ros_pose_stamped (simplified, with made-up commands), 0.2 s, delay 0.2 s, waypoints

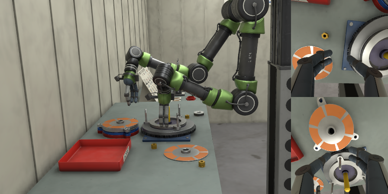R 620 -16 158, 1 1 -100, -19 -98 -1, 44, tips 0 -30 146, 12 31 147, -12 30 147. L 438 177 103, 5 -5 -100, 0 -100 5, 36, tips 0 27 145, 12 -26 146, -12 -26 146. Base. Camera 301 1611 519, 15 -97 -20, -99 -14 -6
right_pose: {position: {x: 0.6199, y: -0.0163, z: 0.1585}, orientation: {x: -0.995, y: 0.095, z: -0.003, w: 0.003}}
right_gripper: {position: 0.0440}
right_thumb: {thumb_x: 0.0000, thumb_y: -0.0304, thumb_z: 0.1455}
right_index: {index_x: 0.0115, index_y: 0.0310, index_z: 0.1468}
right_middle: {middle_x: -0.0115, middle_y: 0.0302, middle_z: 0.1467}
left_pose: {position: {x: 0.4383, y: 0.1771, z: 0.1034}, orientation: {x: 0.999, y: 0.000, z: 0.025, w: 0.023}}
left_gripper: {position: 0.0361}
left_thumb: {thumb_x: 0.0000, thumb_y: 0.0272, thumb_z: 0.1455}
left_index: {index_x: 0.0115, index_y: -0.0260, index_z: 0.1462}
left_middle: {middle_x: -0.0115, middle_y: -0.0260, middle_z: 0.1464}
base: {forward: 0.0000, left: 0.0000, turn_left: 0.000}

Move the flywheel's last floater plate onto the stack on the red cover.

right_pose: {position: {x: 0.5911, y: -0.0259, z: 0.1562}, orientation: {x: -0.997, y: 0.082, z: -0.002, w: 0.007}}
right_gripper: {position: 0.0260}
right_thumb: {thumb_x: 0.0000, thumb_y: -0.0224, thumb_z: 0.1435}
right_index: {index_x: 0.0115, index_y: 0.0245, index_z: 0.1453}
right_middle: {middle_x: -0.0115, middle_y: 0.0243, middle_z: 0.1452}
left_pose: {position: {x: 0.4382, y: 0.1774, z: 0.1034}, orientation: {x: 0.999, y: 0.000, z: 0.026, w: 0.023}}
left_gripper: {position: 0.0368}
left_thumb: {thumb_x: 0.0000, thumb_y: 0.0276, thumb_z: 0.1454}
left_index: {index_x: 0.0115, index_y: -0.0261, index_z: 0.1462}
left_middle: {middle_x: -0.0115, middle_y: -0.0261, middle_z: 0.1464}
base: {forward: -0.0002, left: 0.0000, turn_left: 0.000}
